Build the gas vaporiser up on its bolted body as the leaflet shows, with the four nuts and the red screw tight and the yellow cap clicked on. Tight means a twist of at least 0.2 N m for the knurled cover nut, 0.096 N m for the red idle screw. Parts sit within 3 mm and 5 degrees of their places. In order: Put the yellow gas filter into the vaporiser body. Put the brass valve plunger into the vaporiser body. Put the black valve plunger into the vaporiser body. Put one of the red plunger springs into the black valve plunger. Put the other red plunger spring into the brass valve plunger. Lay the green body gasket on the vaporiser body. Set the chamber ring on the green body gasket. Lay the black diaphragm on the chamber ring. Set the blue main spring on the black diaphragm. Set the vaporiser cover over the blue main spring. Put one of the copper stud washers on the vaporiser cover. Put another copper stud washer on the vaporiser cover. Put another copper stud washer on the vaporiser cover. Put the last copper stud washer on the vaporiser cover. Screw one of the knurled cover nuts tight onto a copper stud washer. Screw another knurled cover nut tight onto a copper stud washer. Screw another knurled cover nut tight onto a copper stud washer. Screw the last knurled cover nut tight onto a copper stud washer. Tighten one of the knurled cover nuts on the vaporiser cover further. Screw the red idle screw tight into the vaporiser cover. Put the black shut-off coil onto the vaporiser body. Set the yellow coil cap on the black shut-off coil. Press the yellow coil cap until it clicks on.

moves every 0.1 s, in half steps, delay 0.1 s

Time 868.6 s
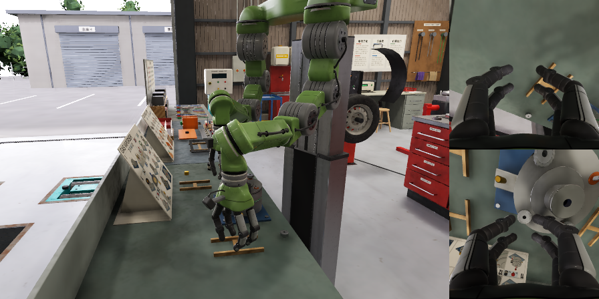C516 R498598508500600501553500415027t519479646i518522647m482521646r482479646e527550578 L507606415500600500435500576037t519527646i518474647m482474647r482527646e557542474

R503510504500496500500
R503510504i500502500
Ri500503500
Ri500504501
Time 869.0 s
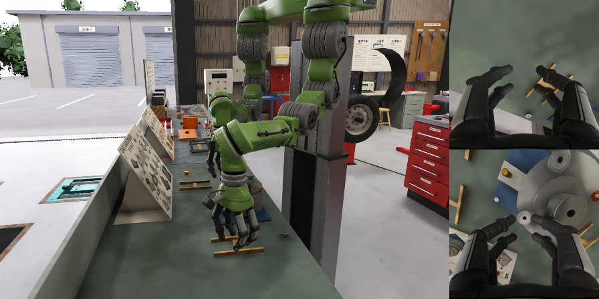C516 R499599508500600500564500423024t519479646i518519646m482521647r482478646e527551578 L507606415500600500435500576037t519527646i518474647m482474647r482527646e557542474

Ri500505501
hold
Rt500502500i500503501m500497500r500502500
Rt500504500i500502501m500495500r500505500
Rt500504500m500495500
Rt500504500m500495500r500505500
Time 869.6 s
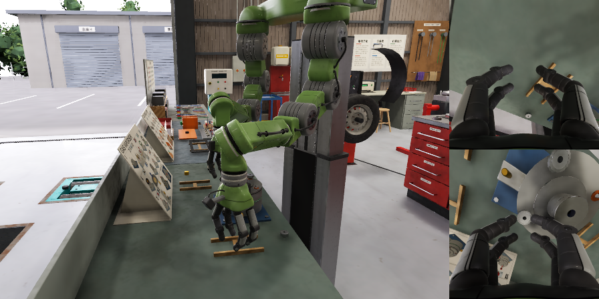C516 R499599508501600500564499423021t519482646i518519646m482518647r482481646e527551578 L507606415500600500435500576037t519527646i518474647m482474647r482527646e557542474

Rt500499500m500495500r500505500
Rt500499500m500495500r500505500
Rm500495500r500505500
Rm500495500r500505500
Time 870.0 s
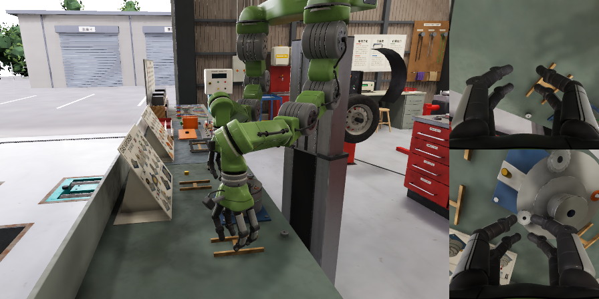C516 R499599508501600500564499423021t519482647i518519646m482512647r482487647e527551578 L507606415500600500435500576037t519527646i518474647m482474647r482527646e557542474

Rm500495500r500505500
Rm500495500r500505500
Rm500495500r500505500
Rt500506498i500492498m500492496r500508496
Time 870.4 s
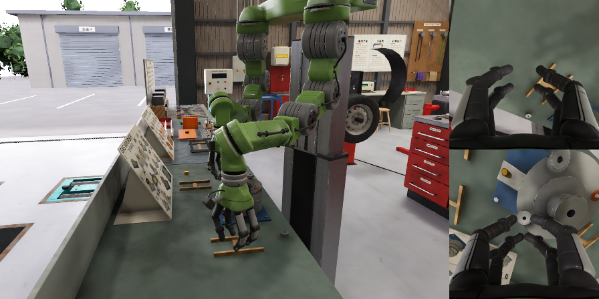C516 R499599508501600500564499423021t519482647i518518646m482507647r482493647e527551578 L507606415500600500435500576037t519527646i518474647m482474647r482527646e557542474

hold
Rt500506498i500492498m500492496r500508496
hold
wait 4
R501508504500502500500
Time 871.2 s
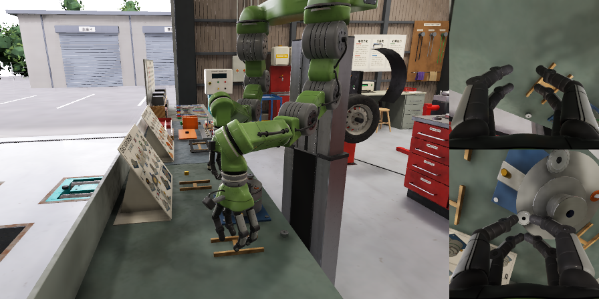C516 R499599507500600500564500423016t519484646i518516646m482506646r482494646e527551578 L507606415500600500435500576037t519527646i518474647m482474647r482527646e557542474

R501510504500504500500
R501514506500508500500
R499516506500516500500
R498516509500538500500
R496514513500558502500
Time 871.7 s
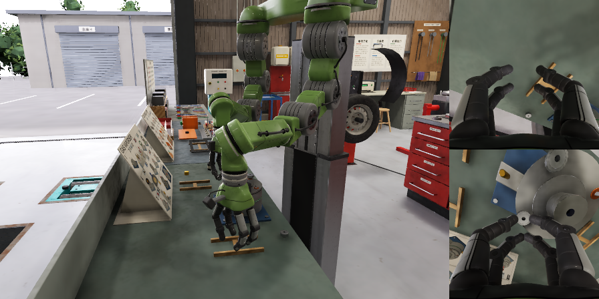C516 R499599508501600500560499420017t519483646i518516645m482506646r482494646e527551578 L507606415500600500435500576037t519527646i518474647m482474647r482527646e557542474

R498514511500548502500
hold
hold
Rt500509498i500489497m500490496r500509496
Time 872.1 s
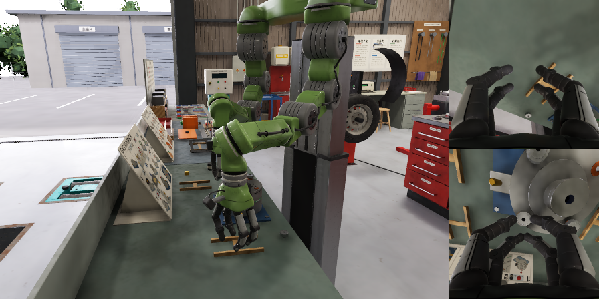C516 R498601509501600500536499407020t518482646i518518646m482506646r482494646e527553578 L507606415500600500435500576037t519527646i518474647m482474647r482527646e557542474

R501506506500508500500t500510497i500488496m500489495r500511495
R500506512500542500500i500487496m500488494r500512495e504500507
R501506516500580500500t500511496i500485495m500487493r500513494
R502506520500602500500t501512496i500484494m500486493r500514493
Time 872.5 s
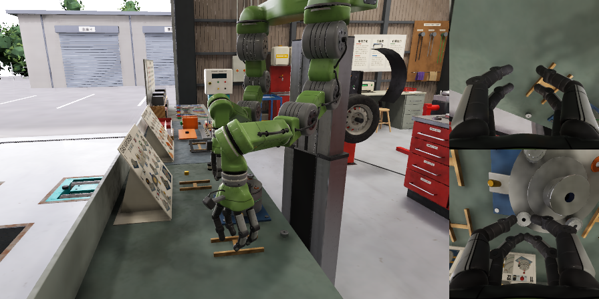C516 R498601509501600499526499404020t518482646i518518646m482505646r482494646e528553579 L507606415500600500435500576037t519527646i518474647m482474647r482527646e557542474

R500504518500600502500t501513495i500483494m500484492r500516492
R501502514502566502500t501514495i500482493m500483491r500517491
R502502508500528500500t501515494i499480492m500482490r500518490
R501502504500508500500i499478491m500481490r500519490
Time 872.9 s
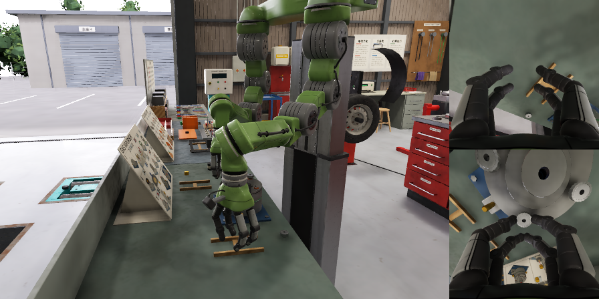C516 R498601512500600500467500406020t518482646i518518646m482505646r482494646e528555581 L507606415500600500435500576037t519527646i518474647m482474647r482527646e557542474

Rt500516494i499477491m500480489r500520490
Rt500516493i499476490m500479488r500521488
R497502507500508500500t500517493i499475489m500478487r500522488
R500502510500538500500t500518492i499474488m500476486r500523487
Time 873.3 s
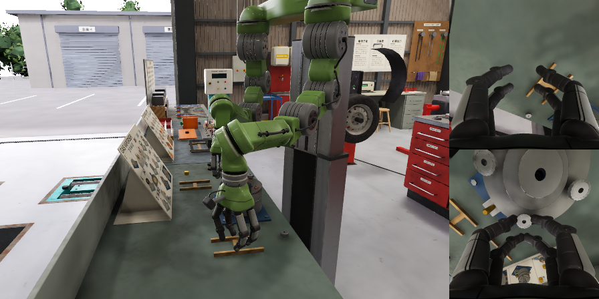C516 R499601512501600500465500407019t518483646i518518646m482505646r482494646e529555581 L507606415500600500435500576037t519527646i518474647m482474647r482527646e557542474

R503500514500572502500t500519492i499473488r500524486
R505500515500592502500t500520491i499472487m500474484r500525485
R507502515500590500500i499470486r500526484
R506500511500558500500t501522490i499469485m500472482r500527483
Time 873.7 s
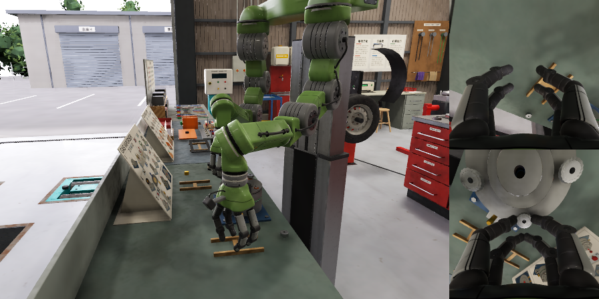C516 R499601513500600500431500428019t518483646i518518646m482504646r482494645e529557583 L507606415500600500435500576037t519527646i518474647m482474647r482527646e557542474

Ri499468484r500529482
Rt501523489i499467483m500470480r500529481
Ri499466482m500469479r500530480
R498500511500508500500t501524488i499465481m500468478r500531479
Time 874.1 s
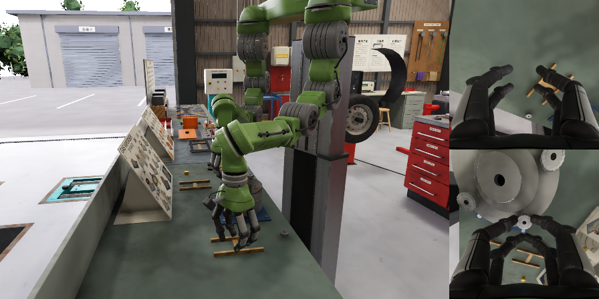C516 R501601513500600499415500447018t518484646i518517646m482504646r482495645e529558583 L507606414500600501435500576037t519527646i518474647m482474647r482527646e557542474

R500502512500530500500i499464480r500532478
R504502511500550500500t500525487i499463479m500467476r500533477
R502500512500542500500t500526486i499462478m500466475r500534476
R500500512t500527486i499461477m500465474r500535475
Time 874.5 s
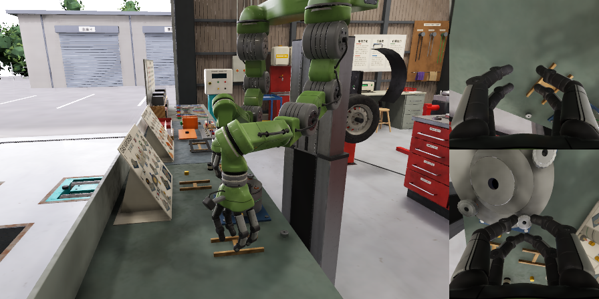C516 R501601514500600499408500462018t518484646i518518646m482504645r482495645e530559583 L507606415500600500435500576037t519527646i518474647m482474647r482527646e557542474

Rt500527485i499460476m500464473r500536474
R497500515502504502500t500527485m500463472r500537473
Rt500528484i500460475m500462471r500537472
Ri500459474m500462470r500538471
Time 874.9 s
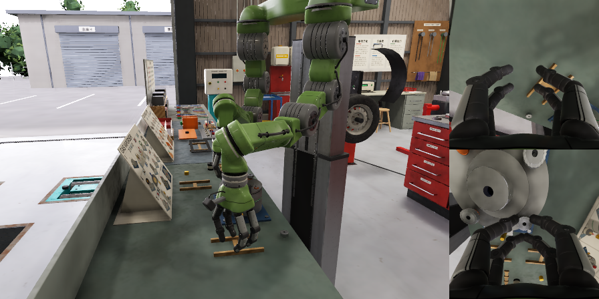C516 R502601513500600499405500469015t519485645i518516646m482504645r482495645e530560583 L507606414500600501435500576037t519527646i518474647m482474647r482527646e557542474

R497500515500502500500t499522489i500467482m500469479r500531480
R497492515t500508497i500488496m500488495r500512495
R497484515t500499500i500501500m500501500r500499500
R497480515t500499500
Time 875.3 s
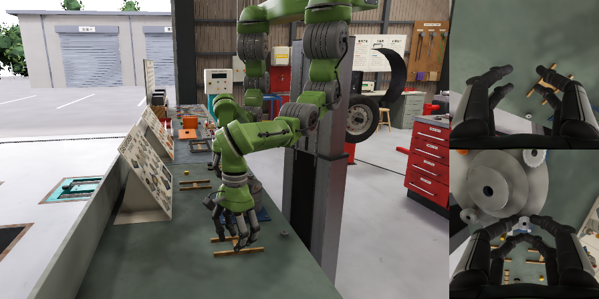C516 R502601513500600500405500470018t520484646i518518647m482505646r482494646e530559583 L507606415500600501435500576037t519527646i518474647m482474647r482527646e557542474

R498478511500494500500t499499499i500500499m500501499r500499499
R494488501500458500500t499499499i500501499m500501499r500499499
R490496492500418500500t500494500i500506500m500511500r500489500
R489500488500394500500t500495501i500504501m500514501r500487501e496478491
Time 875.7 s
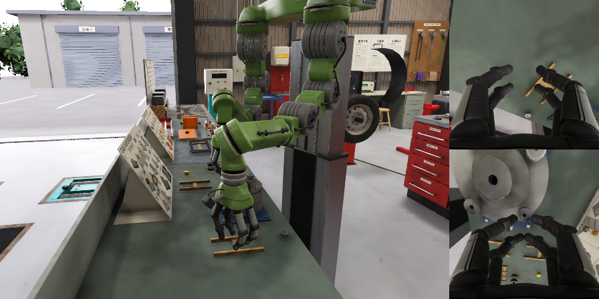C516 R500597515500600499408500460020t519482645i518519646m482507646r482492645e529558583 L507606416500600500435500576037t519527646i518474647m482474647r482527646e557542474

R489500488500390500500t500498501i500502501e496476491
R491500487500390500500e496478489
R496498489500390500500i500499500m500503500
R500498488498390500500r500499500
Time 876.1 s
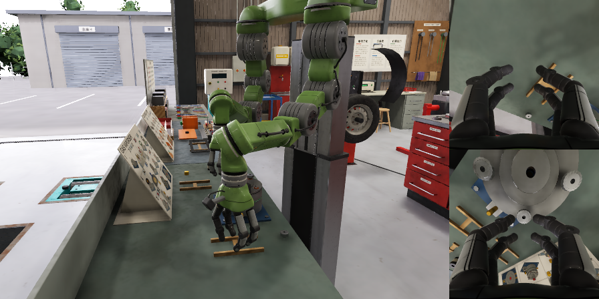C516 R498598512500600500462500408028t519478646i518522647m482520647r482480646e528553581 L507606415500600500435500576037t519527646i518474647m482474647r482527646e557542474

R502498487498390500500
R506498487500390500500
R507500486500396500500
R504504491498434500500
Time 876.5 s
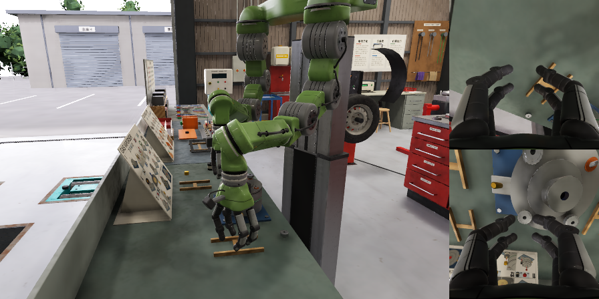C516 R498598509501600500538500408027t519478646i518522647m482522646r482479646e528550579 L507606415500600500435500576037t519527646i518474647m482474647r482527646e557542474

R504506497498474500500
R503510504
R503510505
Ri500503501
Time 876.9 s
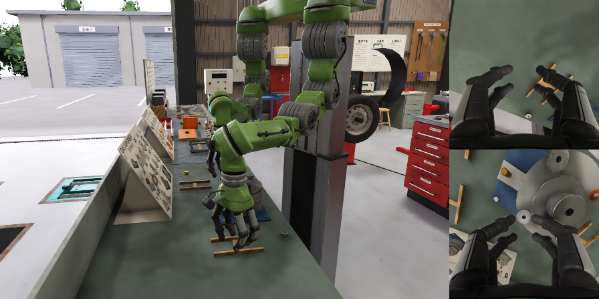C516 R499599507500600500564500423025t519478646i518519646m482522646r482479646e527549578 L507606415500600500435500576037t519527646i518474647m482474647r482527646e557542474

hold
Ri500504501
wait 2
Rt499502500i500502501m500498500r500502500
Rt499504500i500501500m500495500r500505500
Rt500504500
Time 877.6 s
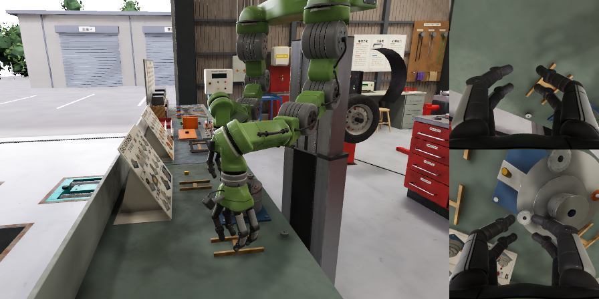C516 R498599508501600499564499423025t519479646i518520646m482521646r482479646e527550578 L507606415500600500435500576037t519527646i518474647m482474647r482527646e557542474

Rt500504500m500495500r500505500
R505502503t500504500m500495500r500505500
Rt500499500m500495500r500505500
Rt500499500m500495500r500505500
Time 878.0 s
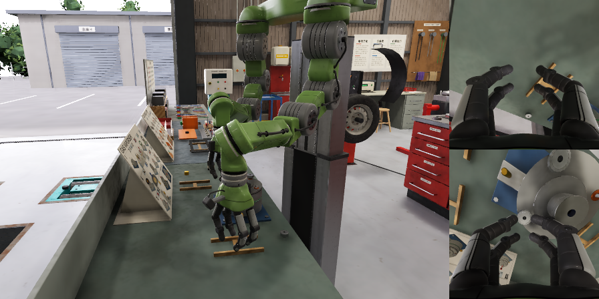C516 R498599508501600500564499423020t518483647i518519646m482515647r482485646e527550578 L507606415500600500435500576037t519527646i518474647m482474647r482527646e557542474

Rm500495500r500505500
Rm500495500r500505500
Rm500495500r500505500
Rm500495500r500505500
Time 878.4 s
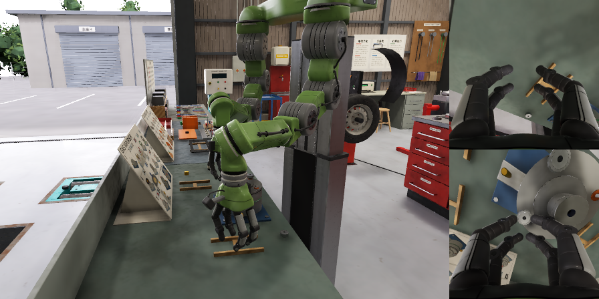C516 R499599508501600500564499423021t518482647i518519646m482509647r482491647e527550578 L507606415500600500435500576037t519527646i518474647m482474647r482527646e557542474

Rt500507498i500493498m500492496r500508496
hold
Rt500507498i500492498m500492496r500507496
hold
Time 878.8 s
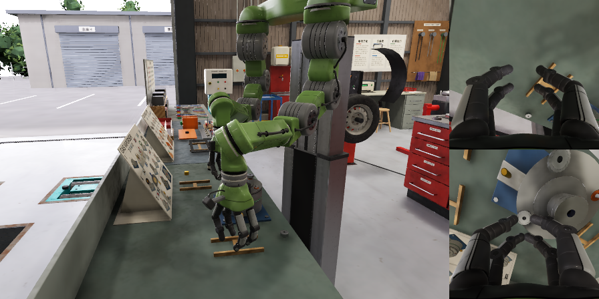C516 R499599508501600500564499423018t518483647i518517645m482506646r482494646e527550578 L507606415500600500435500576037t519527646i518474647m482474647r482527646e557542474

Rm500493497
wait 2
R503506504
R503510504500506500500
R503512504500510500500
R501516506500516500500
R500514508502538500500
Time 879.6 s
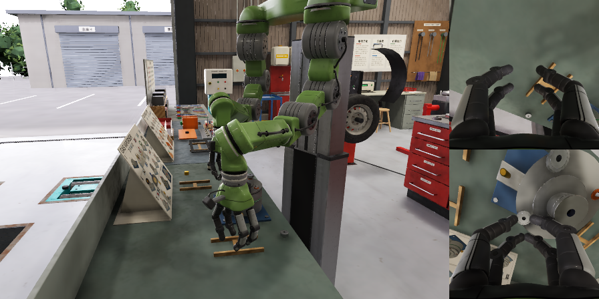C516 R499599507500600499562499422018t518483647i518516645m482506646r482494646e527550578 L507606415500600500435500576037t519527646i518474647m482474647r482527646e557542474

R498514513502558500500
R500512510500546500500
R500512508500522502500
Rt501509497i500491498m500491496r500509496
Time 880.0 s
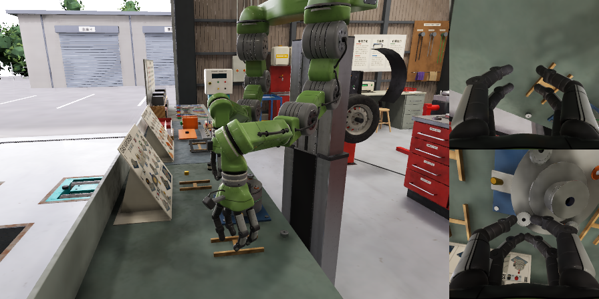C516 R498600509501600500538499408020t518482647i518518645m482506646r482494646e527552579 L507606415500600500435500576037t519527646i518474647m482474647r482527646e557542474

Rt501510497i500490498m500490496r500510496
R503504505500510500500t500511496i500488496m500489495r500511495
R502506510500544500500t500511496i500486496m500488494r500512494e504502507
R501506514500580500500t500512495i500485495m500486493r500514493
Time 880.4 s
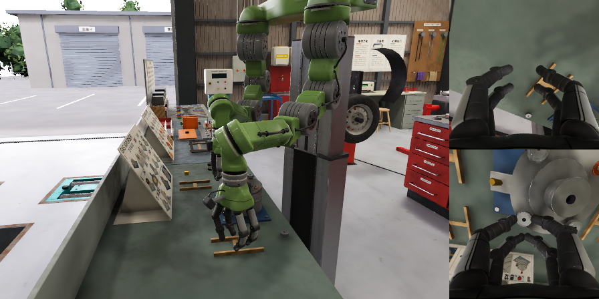C516 R498601509500600500535500406020t518482647i518519646m482506646r482494646e528552579 L507606415500600500435500576037t519527646i518474647m482474647r482527646e557542474

R502504518500602500500t501513495i500484495m500485493r500515493
R504504518500600500500t501514495i500483494m500484492r500516492
R501502514500566502500t501515494i500481493m500483491r500517491
R502502508500528502500t500516494i500480492m500482490r500518490
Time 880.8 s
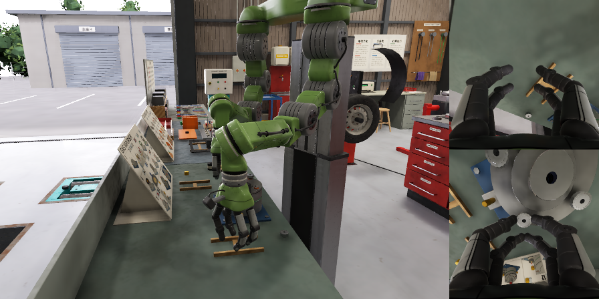C516 R498601511501600499475500403020t518483647i518518646m482506646r482495646e528554581 L507606415500600500435500576037t519527646i518474647m482474647r482527646e557542474

R501502504i500478491m500481489r500519489
Rt501517493i499477491m500480489r500520489
R501502504500506500500t501518492i499476490m500478488r500521488
R501502506500526500500t501519492i499475489m500477487r500522487
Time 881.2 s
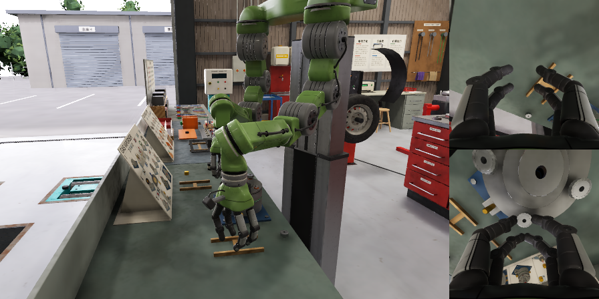C516 R498601512500600500464500407019t517483647i518518646m482505645r482495645e529555582 L507606415500600500435500576037t519527646i518474647m482474647r482527646e557542474

R504502509500550500500i499473488m500476486r500524486
R504500511500562500500t501520491i499472487m500475485r500525485
R502500512500562500500t501521490i499471486m500474484r500526484
R500500510500540500500i499470485r500527483
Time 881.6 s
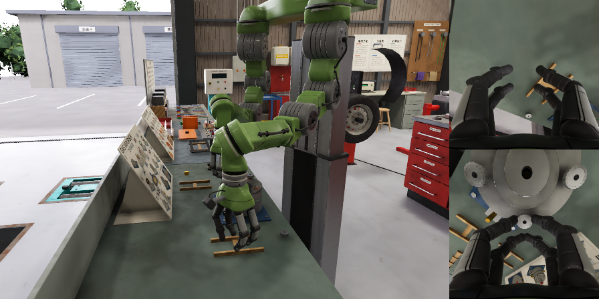C516 R500601513500600499441500419018t518484646i518518646m482505645r482495645e529556582 L507606415500600500435500576037t519527646i518474647m482474647r482527646e557542474

R498500509500518500500t501522490i499469485m500472483r500528483
Rt501523489i499467484m500471482r500529482
Ri499466483m500470481r500529481
R501500504500510502500t501524488i499465482m500469480r500530480
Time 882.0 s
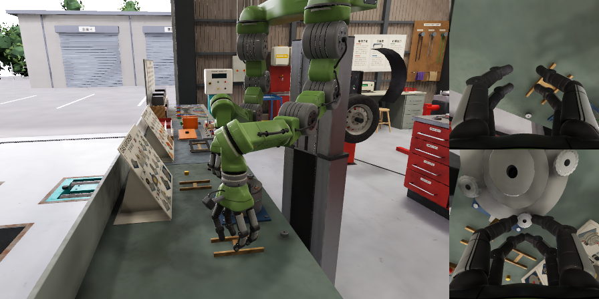C516 R500601514501600499428500431019t518484646i518519646m482505645r482495645e529557583 L507606415500600500435500576037t519527646i518474647m482474647r482527646e557542474

R505500507500548502500t500525488i499464481m500468479r500531479
R508500511500582500500t500526487i499463480m500467478r500532478
R506500511500566500500t500526486i499462479m500466477r500533477
R500500510500530500500t501527486i499462478m500466476r500534476
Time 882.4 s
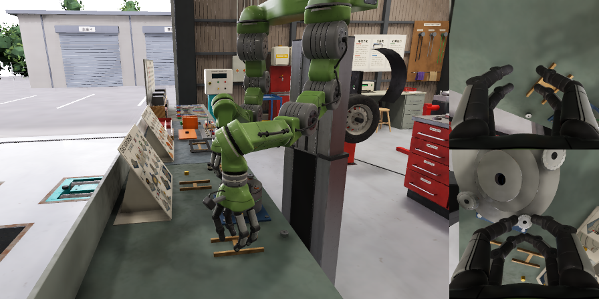C516 R501601514500600499411500454017t518485646i518518646m482505645r482495645e530558583 L507606415500600500435500576037t519527646i518474647m482474647r482527646e557542474

Rt501528485i499461477m500465474r500535474
R496500513i499460476m500464473r500536473
Rt500522489i499468483m500471481r500529481
Rt499507497i500489496m500489495r500511495
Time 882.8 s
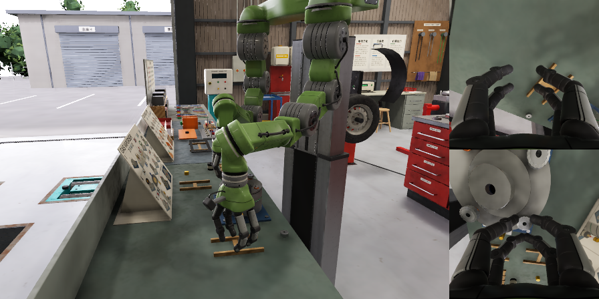C516 R502601513500600499406500465015t519485646i518517646m482505645r482496645e530559583 L507606414500600501435500576037t519527646i518474647m482474647r482527646e557542474

R497496515500498502500t499499500i500501500m500501500r500499500
R494470511500478500500t499498500i500502500m500501500r500499500
R489442498500460500500t499499500i500501500m500501500r500499500e492460481
R472444463t500498499i500500499m500501499r500499499
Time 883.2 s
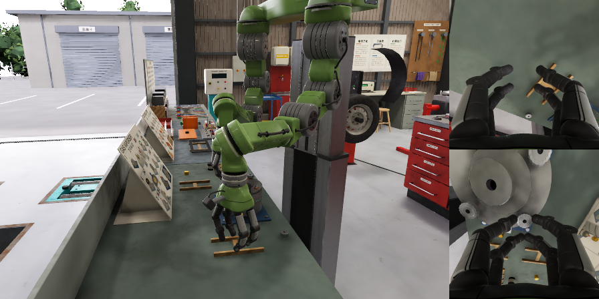C516 R501599514500600500408500460022t518482647i518521647m482507646r482493646e530558584 L507606415500600500435500576037t519527646i518474647m482474647r482527646e557542474

R455470427502494500500t500499500i500501500m500508500r500492500
R443488407i500500501m500509500r500490500
R442492405500506500500i500498501m500508501r500491501
R444494413498522502500m500505501
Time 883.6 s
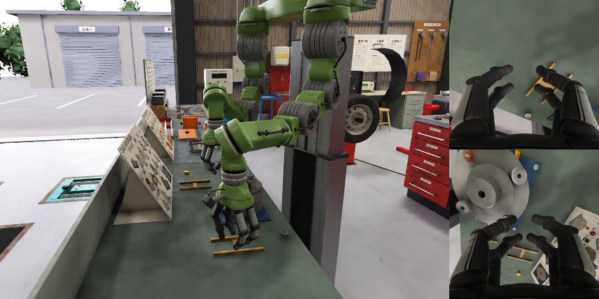C516 R493592503501600500414501449023t518481646i518520646m482513646r482487646e523551569 L507606415500600500435500576037t519527646i518474647m482474647r482527646e557542474

R450494424498536502500
R471494457496528501500
R489496488496512501500
hold
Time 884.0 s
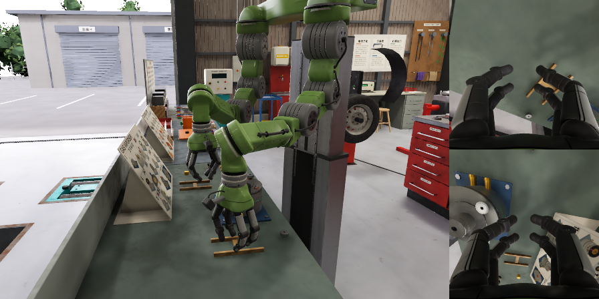C516 R483591486501600501406501465021t518482646i518518647m482518647r482483646e515548554 L507606415500600500435500576037t519527646i518474647m482474647r482527646e557542474

hold
hold
hold
B498502500
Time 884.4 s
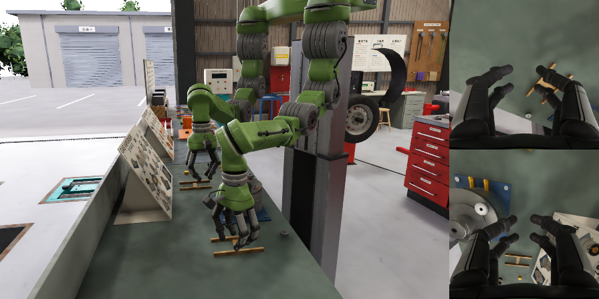C516 R483591487500600500406500466021t518482646i518518647m482518647r482482646e515549554 L507606415500600500435500576037t519527646i518474647m482474647r482527646e557542474

B493509500
B484518500
B475528500
B467536500
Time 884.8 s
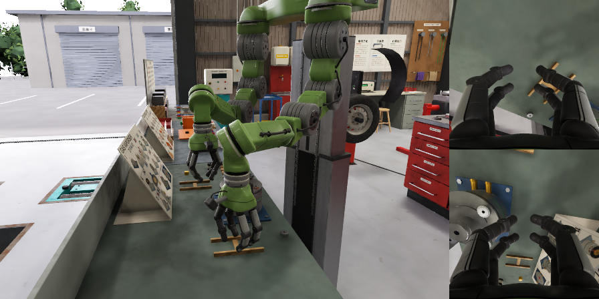C516 R485591486501600499406501466021t518482646i518518647m482518647r482482646e519549553 L510606414501600500435501576037t519527646i518474647m482474647r482527646e561542473

B462543500
B458548500
B456550500
B455550500
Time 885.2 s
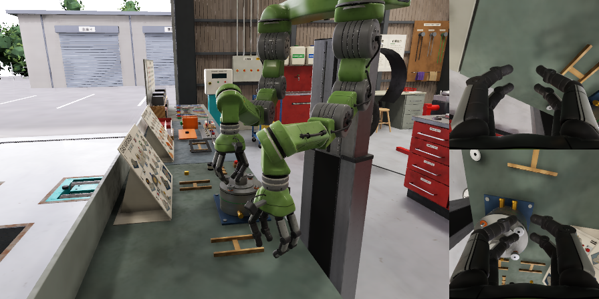C516 R509591478500600499406500466021t518482646i518518647m482518647r482482646e541549546 L533606407500600500435500576037t519527646i518474647m482474647r482527646e583542466

B457548500
B461544500
B466539500
B472531500
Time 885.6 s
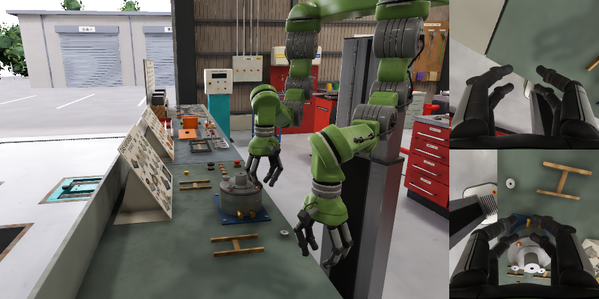C516 R534591470500600500406500466021t518482646i518518647m482518647r482482646e566549537 L558606398500600501435500576037t519527646i518474647m482474647r482527646e607542457

B480522500
B489512500
hold
hold
